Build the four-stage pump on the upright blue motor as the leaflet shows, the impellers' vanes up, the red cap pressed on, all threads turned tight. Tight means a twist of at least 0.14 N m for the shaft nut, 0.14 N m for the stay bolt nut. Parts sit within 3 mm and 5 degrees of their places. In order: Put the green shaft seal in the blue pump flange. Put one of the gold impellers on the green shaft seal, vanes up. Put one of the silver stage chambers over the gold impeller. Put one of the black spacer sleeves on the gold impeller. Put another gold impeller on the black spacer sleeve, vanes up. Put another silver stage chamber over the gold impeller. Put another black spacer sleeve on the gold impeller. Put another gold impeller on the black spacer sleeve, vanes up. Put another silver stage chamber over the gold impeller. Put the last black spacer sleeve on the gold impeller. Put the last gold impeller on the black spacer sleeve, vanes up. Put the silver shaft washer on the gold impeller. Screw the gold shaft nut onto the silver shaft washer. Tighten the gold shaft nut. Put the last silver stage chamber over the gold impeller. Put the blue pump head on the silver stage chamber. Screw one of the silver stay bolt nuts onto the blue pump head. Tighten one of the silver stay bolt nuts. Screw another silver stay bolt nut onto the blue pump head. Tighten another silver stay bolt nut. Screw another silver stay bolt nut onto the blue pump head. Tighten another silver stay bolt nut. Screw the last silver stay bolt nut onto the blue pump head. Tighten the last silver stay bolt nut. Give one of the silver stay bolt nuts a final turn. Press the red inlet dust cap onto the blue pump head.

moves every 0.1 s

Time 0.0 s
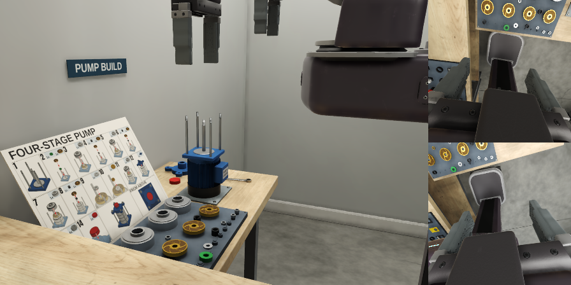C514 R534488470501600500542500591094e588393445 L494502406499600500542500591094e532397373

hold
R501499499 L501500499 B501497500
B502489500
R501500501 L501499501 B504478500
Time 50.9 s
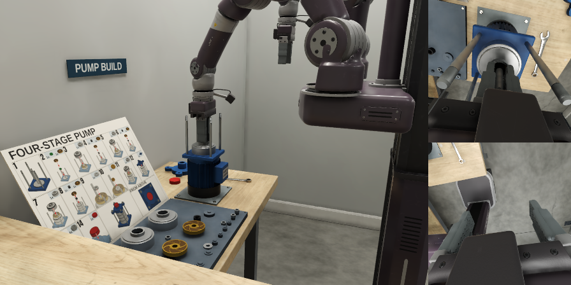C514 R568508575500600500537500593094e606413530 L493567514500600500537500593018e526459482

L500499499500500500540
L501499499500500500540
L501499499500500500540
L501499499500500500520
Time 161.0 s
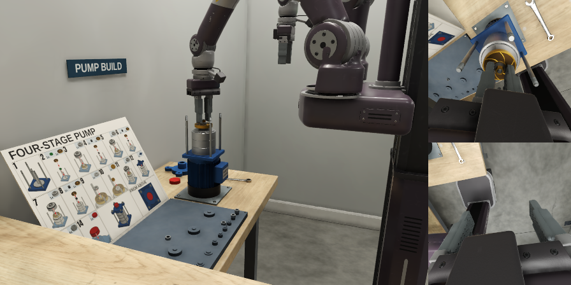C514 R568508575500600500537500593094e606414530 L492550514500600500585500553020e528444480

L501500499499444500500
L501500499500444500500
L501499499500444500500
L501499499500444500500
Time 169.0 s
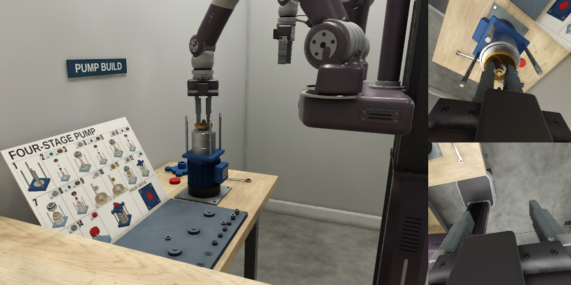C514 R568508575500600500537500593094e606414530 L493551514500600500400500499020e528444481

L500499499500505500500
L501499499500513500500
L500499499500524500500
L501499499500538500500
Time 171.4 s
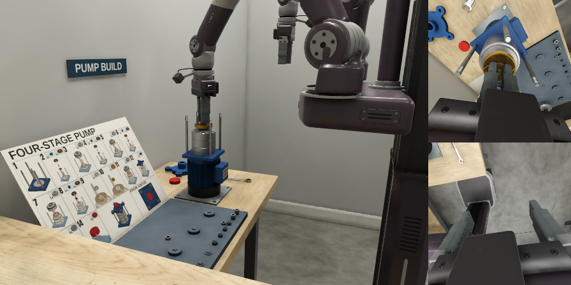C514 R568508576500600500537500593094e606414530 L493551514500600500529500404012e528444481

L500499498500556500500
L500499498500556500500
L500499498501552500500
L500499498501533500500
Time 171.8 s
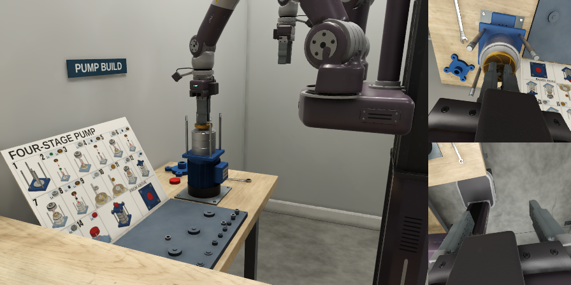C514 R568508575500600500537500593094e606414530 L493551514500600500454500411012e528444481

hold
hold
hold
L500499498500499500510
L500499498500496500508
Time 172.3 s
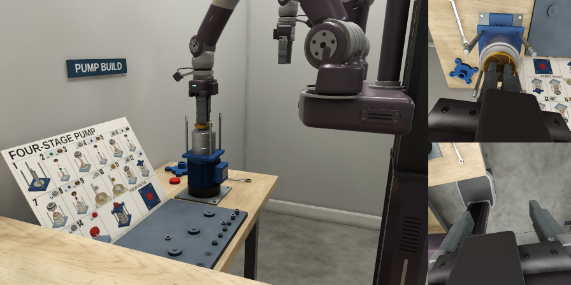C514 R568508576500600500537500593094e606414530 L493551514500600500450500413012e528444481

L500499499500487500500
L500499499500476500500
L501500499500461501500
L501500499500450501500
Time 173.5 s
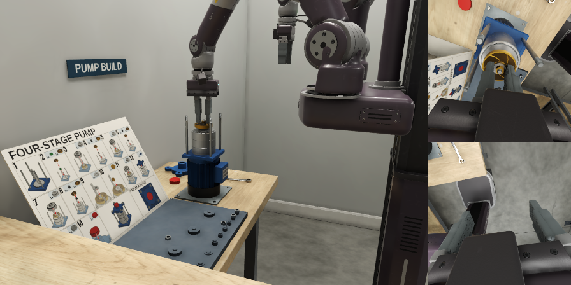C514 R568508575500600500537500593094e606414530 L492551514500600500600500492020e528444481

L501500499500444500500
L501500499500444500500
L501499499500444500500
L500499499500444500500
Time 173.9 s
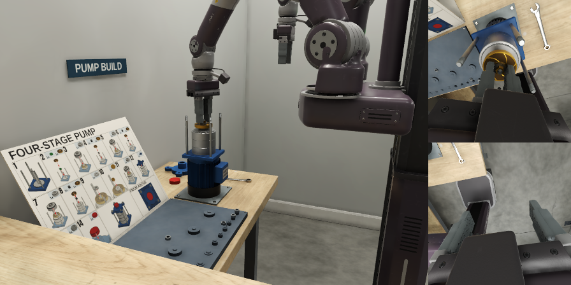C514 R568508575500600500537500593094e606414530 L493551514500600500572500569020e528444481

L500499499499444500500
L501499499499444500500
L501499499500444501500
L501499499500444501500
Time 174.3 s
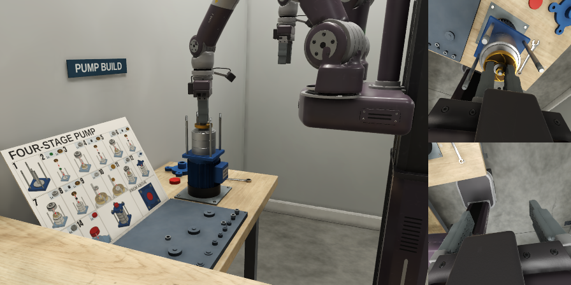C514 R568508575500600500537500593094e606414530 L492551514500600500497500600020e528444481

L501499499500444500500
L501499499500444500500
L501499499500444500500
L501499499500444500500
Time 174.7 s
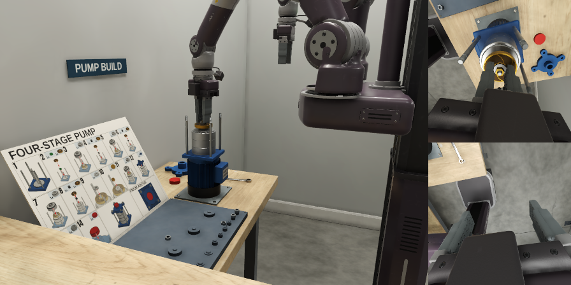C514 R568508575500600500537500593094e606414530 L493551514500600500424500565020e528444481

L501499499500444500500
L500499499499448500500
L500499499499467500500
L501499499500488501500
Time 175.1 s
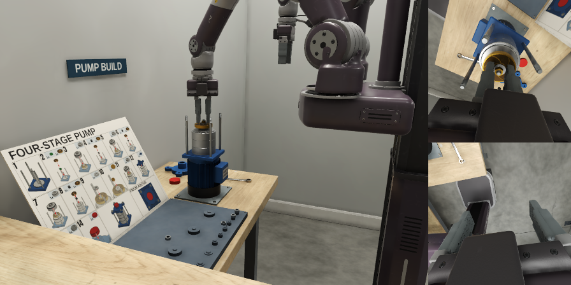C514 R568508575500600500537500593094e606414530 L492551514501600499400501501020e528444481

hold
hold
L501499499500502500480
L500499499500504500500
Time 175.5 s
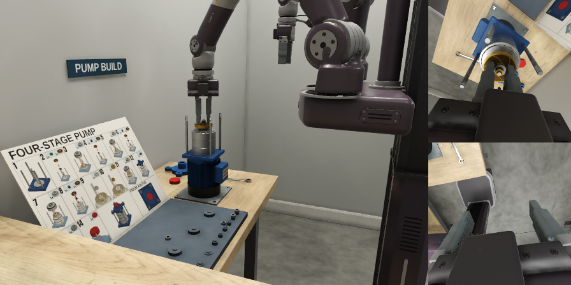C514 R568508575500600500537500593094e606414530 L493551514500600500400500500020e528444481

L500500500500513500500
L501500499500523500500
L501499499501536500500
L501499499501546499500
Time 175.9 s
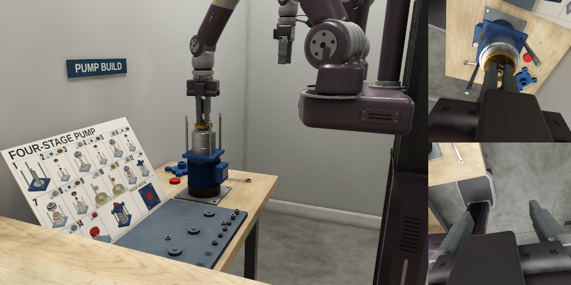C514 R568508575500600500537500593094e606414530 L492551514500600500403500525012e528444481

L501499499500550499500
L501499499500550500500
L501499499500550500500
L502499499500551499500
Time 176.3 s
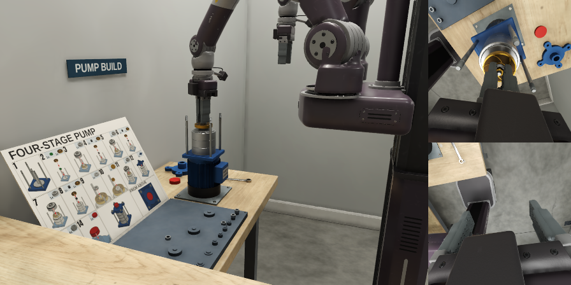C514 R568508575500600500537500593094e606414530 L492551514499600500453500588012e528444481

L502499499500551499500
L502499498500551499500
L502499498500551499500
L502499498500551499500
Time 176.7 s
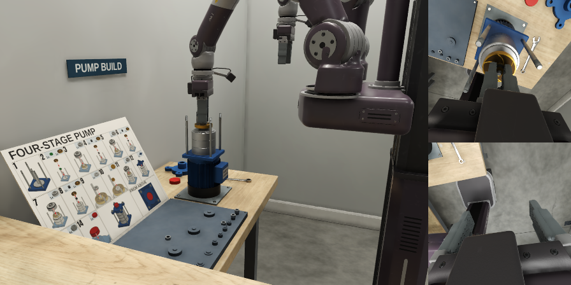C514 R568508576500600500537500593094e606414530 L492551514499600500527500596012e528444481

L502499498500550499500
L502499497500550499500
L502499497500551499500
L502499497500551500500
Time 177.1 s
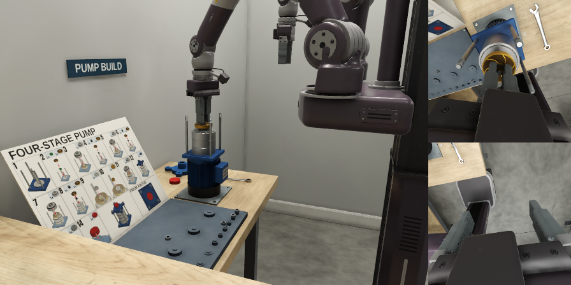C514 R568508576500600500537500593094e606414530 L492551514500600500586500552012e528444481

L501499497500551500500
L501499497500551499500
L501499496500551499500
L500499496500547500500
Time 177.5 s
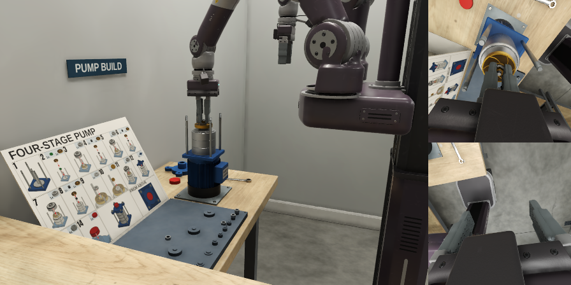C514 R568508576500600500537500593094e606414530 L493551515500600500598500479012e528444481

L500499497500531500500
L500499497
hold
hold
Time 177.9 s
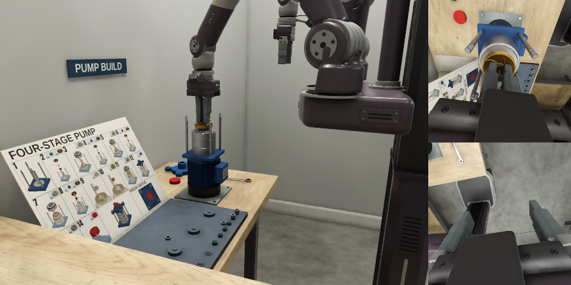C514 R568508576500600500537500593094e606414530 L493551514500600501589500455012e528444481

L500499499500500500500
hold
hold
hold
L500499498500500500534
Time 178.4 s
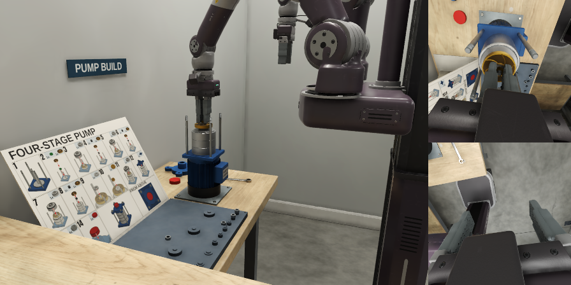C514 R568508575500600500537500593094e606414530 L493551514500600501589500455012e528444481

hold
hold
L501499499
hold
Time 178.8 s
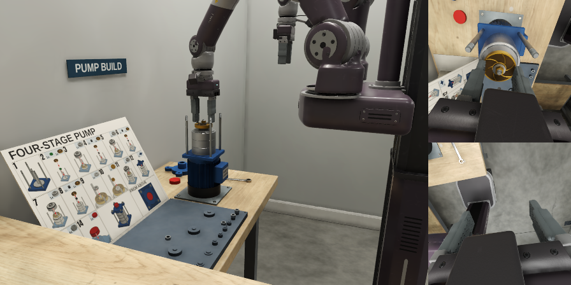C514 R568508575500600500537500593094e606414530 L493551514500600501589500455046e528444481

L501492499500501500500
L500484497
L498475492500499500500
L495471486500497500500
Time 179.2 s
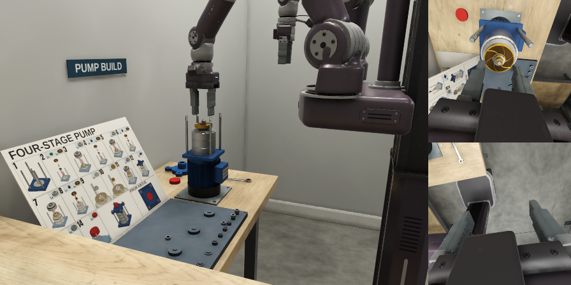C514 R568508575500600500537500593094e606414530 L492543512500600501589500455046e529441478

L489479474500492500500
L484492461499486500500
L481501455499483500500
L480505454500482500500
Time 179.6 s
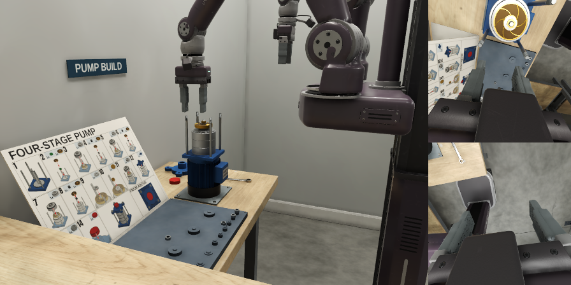C514 R568508575500600500537500593094e606414530 L485541496500600501597500474046e528437469

L481509455500482500500
L481513455499481501500
L482518457499481501500
L483521458499482500500
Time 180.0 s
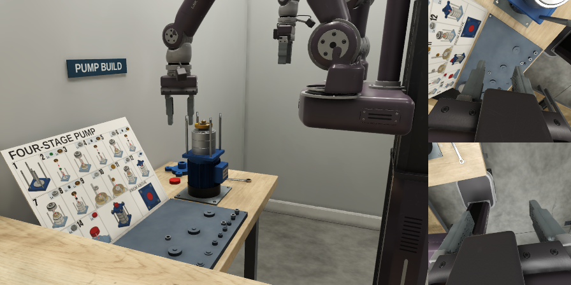C514 R568508575500600500537500593094e606414530 L477547478500600501600500501046e522439461

L483523459499482500500
L483523459499482501500
L483523459499482501500
L483523459499482501500
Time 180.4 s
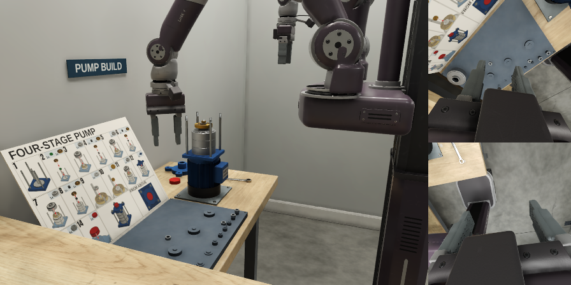C514 R568508575500600500537500593094e606414530 L470557460500600500596499528046e514445453

L483524459500482501500
L483524460500482501500
L483523460499481500500
L483523460499481500500
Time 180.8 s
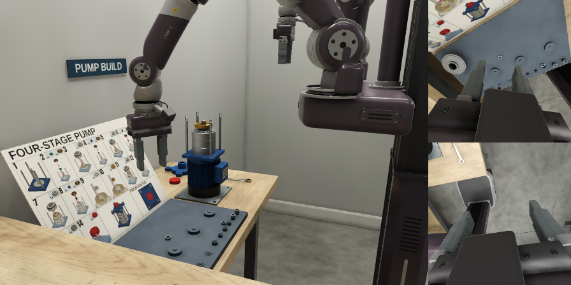C514 R568508575500600500537500593094e606414530 L462567443501600501585499553046e506454444

L483523459499482501500
L483523459499482501500
L483523460499482501500
L483524460499482501500
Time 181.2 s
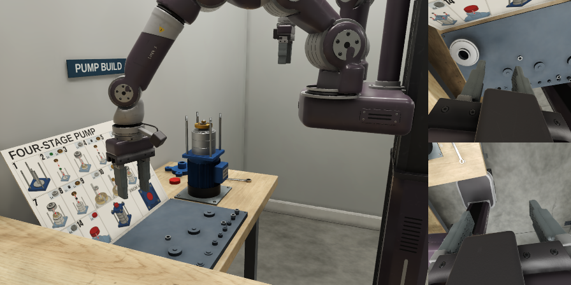C514 R568508575500600500537500593094e606414530 L456576428501600501571499571046e499465433

L483524460499482501500
L483523460500482501500
L485525464500482501500
L487527469499484501500
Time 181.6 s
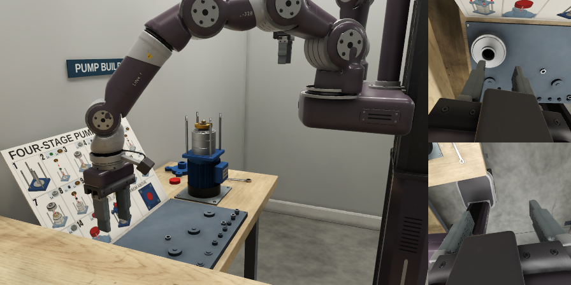C514 R568508575500600500537500593094e606414530 L449586411501600501550499587046e496480423

L492523480499488501500
L497517492499492501500
L500510498499495501500
hold
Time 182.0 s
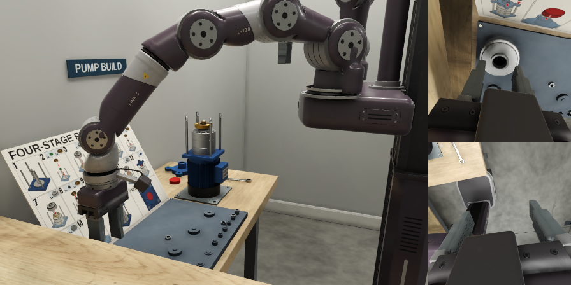C514 R567508575500600500537500593094e606414530 L446594405500600500538500593046e495489420

hold
hold
hold
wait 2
L501498502
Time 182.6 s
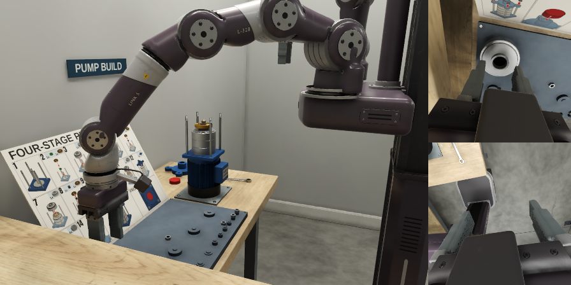C514 R567508575500600500537500593094e606414530 L446595405500600500537500593046e495490420

hold
hold
hold
L501508500
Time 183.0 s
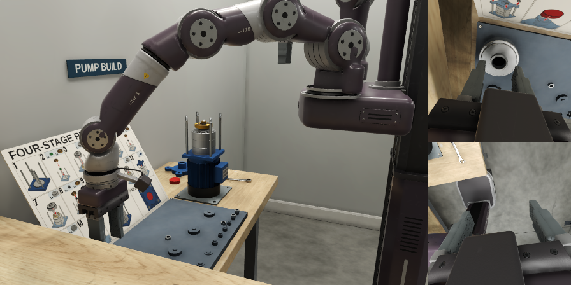C514 R568508575500600500537500593094e606414530 L446595406500600500537500593046e495489420

L501516499
L501517499
L501514500
L501508500
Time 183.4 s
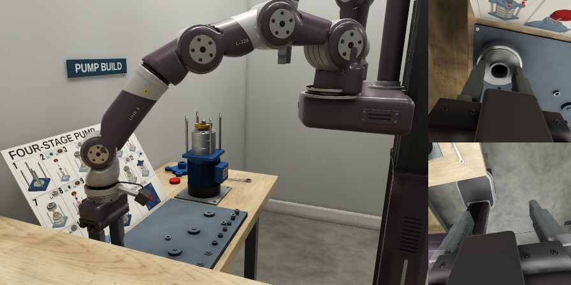C514 R567508575500600500537500593094e606414530 L446602406500600500537500593046e494496420

hold
hold
hold
L502499501500500500479
hold
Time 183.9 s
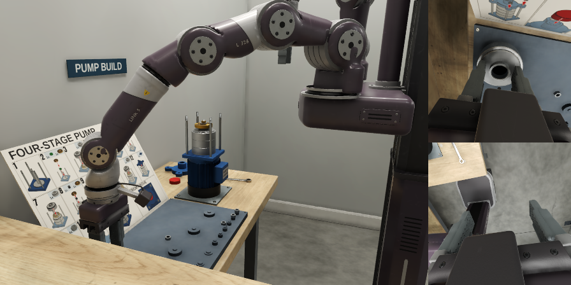C514 R568508575500600500537500593094e606414530 L446602405500600500537500593045e494497420

hold
L501499500
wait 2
L501491500
L502481502
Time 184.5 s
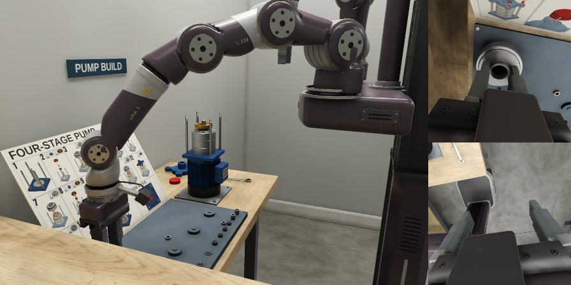C514 R567508575500600500537500593094e606414530 L446600406500600500537500593033e494496420

L504468509
L509459519
L514459530
L518464539
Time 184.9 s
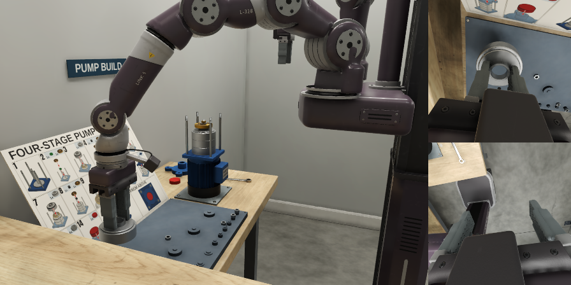C514 R568508575500600500537500593094e606414530 L450585415499600500537501593033e496479425

L519468542
L519469542
L520469543
L520468543
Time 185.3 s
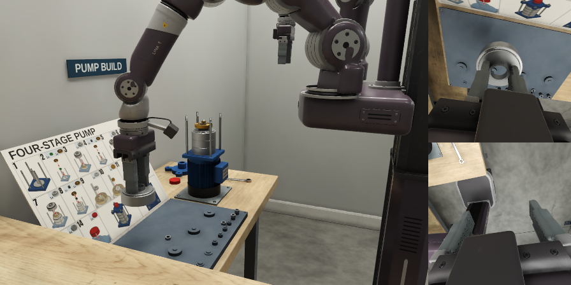C514 R567508575500600500537500593094e606414530 L458572433499600500537501593033e501463436

L519468543
L520469543
L519469543
L519469543
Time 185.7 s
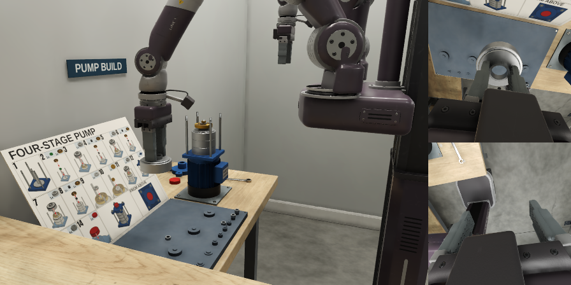C514 R568508575500600500537500593094e606414530 L466559452499600500537501593033e509450446

L519469543
L520469543
L519468542
L519469542
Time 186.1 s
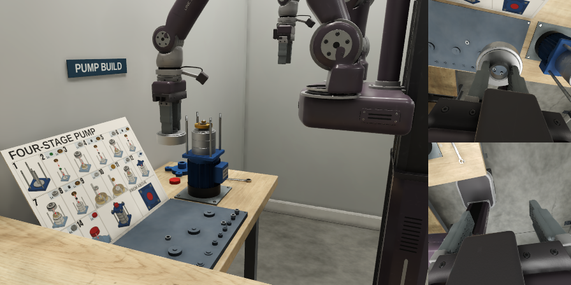C514 R568508575500600500537500593094e606414530 L474547470499600500537501593033e519440455

L519469543500500499500
L520470544
L520474545
L521480547
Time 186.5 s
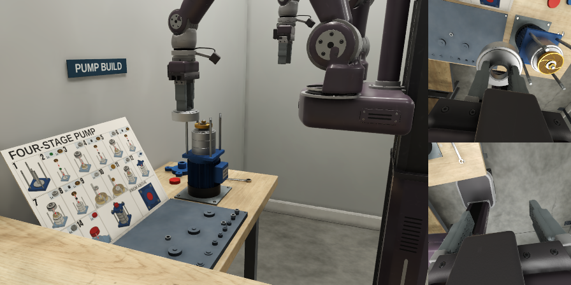C514 R568508575500600500537500593094e606414530 L482536489500600499537501593033e528434463

L522487549
L522493549
L521497545
L518498539
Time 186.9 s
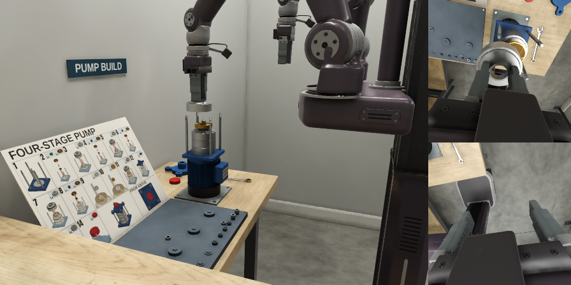C514 R568508575500600500537500593094e606414530 L490533509500600499537501593033e532434472

L512503526
L506506513
L503504504
hold
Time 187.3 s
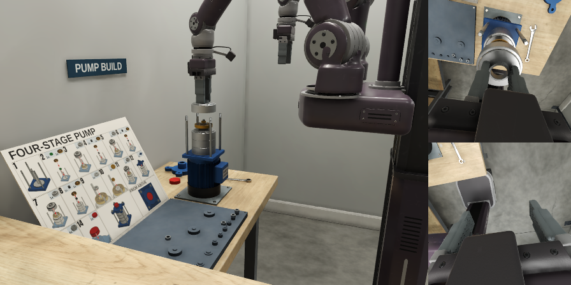C514 R568508575500600500537500593094e606414530 L493535514500600500537500593033e533436476

L501499499
hold
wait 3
L500499498
hold
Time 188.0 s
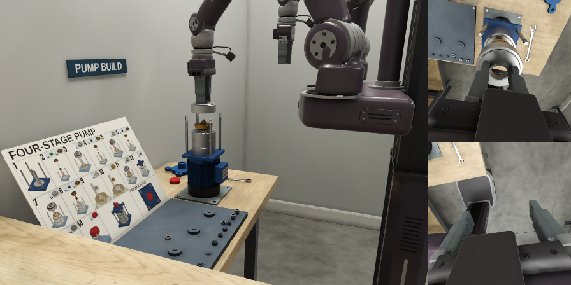C514 R568508575500600500537500593094e606414530 L492535514500600500537500593033e533436476

hold
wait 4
L501505499
L501513499
L501523499
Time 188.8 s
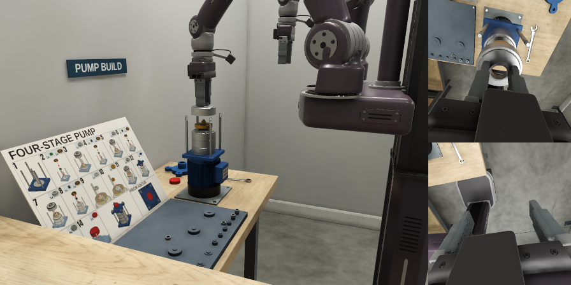C514 R568508575500600500537500593094e606414530 L492538514500600500537500593033e532438477

L501528499
L501525499
L501517499
L501511499
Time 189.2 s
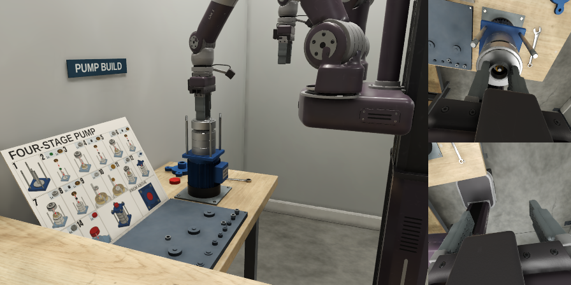C514 R568508575500600500537500593094e606414530 L492549514500600500537500593033e528443480

L501508498
hold
hold
hold
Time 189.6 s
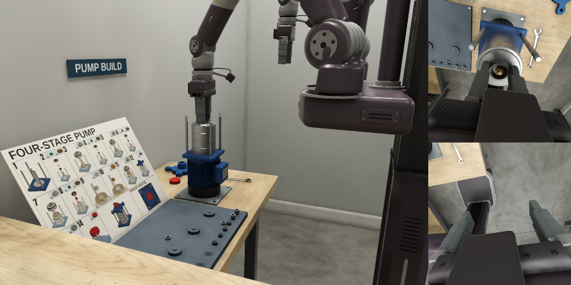C514 R568508575500600500537500593094e606414530 L493551514500600500537500593033e528444481

R494504499500500500460 L501501499500500500511
R486511498500500501460 L501500499
R474520497501499502471 L501493499
R464527496501498502500 L500484499
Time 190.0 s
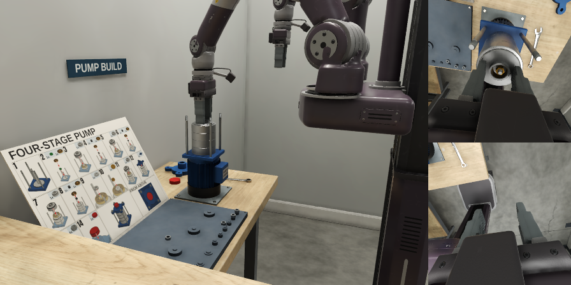C514 R562513575499600500536500593054e602414534 L493550514500600500537500593044e528444480

R459532496501497502500 L499474495
R458534495501497503500 L498470488500499500500
R457533494501497503500 L493479472500495500500
R457533495501497504500 L490492456500491500500
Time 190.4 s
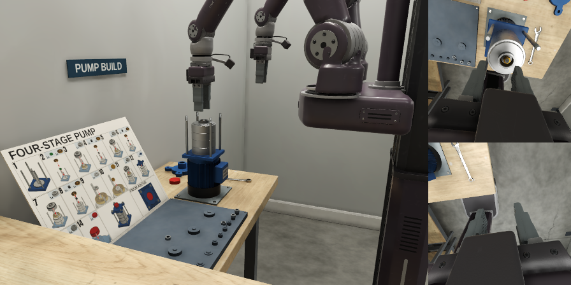C514 R544528573497600501532500595047e585420544 L491540508500600500534500594044e531437474

R457533495 L488501448500489500500
R456533495500498503500 L487507448499488500500
R456534495501497504500 L488515450499488500500
R456534496501497504500 L489523453499488500500
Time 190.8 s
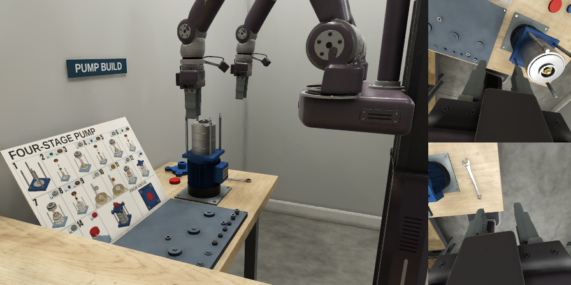C514 R525543571494600502529500596047e567430550 L486543487500600501518499598044e528436464

R457533496501497504500 L490530457499488500500
R457533495501497503500 L491534460499489500500
R456534495501497503500 L491536460499489500500
R457534496500498503500 L491537461499488501500
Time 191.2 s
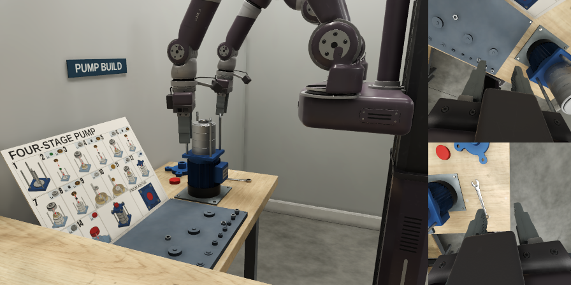C514 R506558569491600502525500597047e551444551 L482558469501600500501500600044e518443458

R457533496500498504500 L491537461500488501500
R457533496501497504500 L492537461500489501500
R456533496501497504500 L492536461499489501500
R456534496501497503500 L492536462499488501500
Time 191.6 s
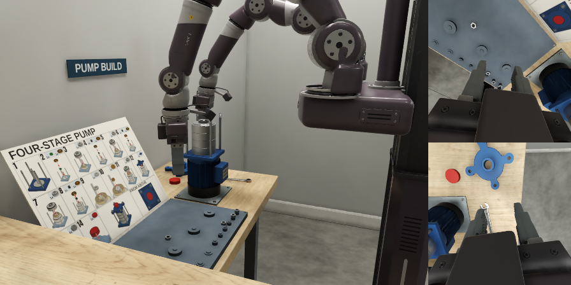C514 R488573567488599502521500598047e539463551 L478573453500600501484500599044e509454449

R457534496501497503500 L491537462499488501500
R458533496501498504500 L491537463499489501500
R464532497500498504500 L493535469499490500500
R472531498500498503500 L496532476500491501500
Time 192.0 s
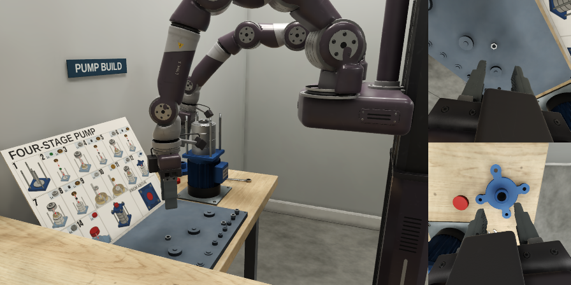C514 R470588565485599503518500598047e532486549 L474589438501600500468500595044e501468439

R484525499501498503500 L498524486500493501500
R495516500 L501516495499496501500
R499507501 L501507499
L501502500
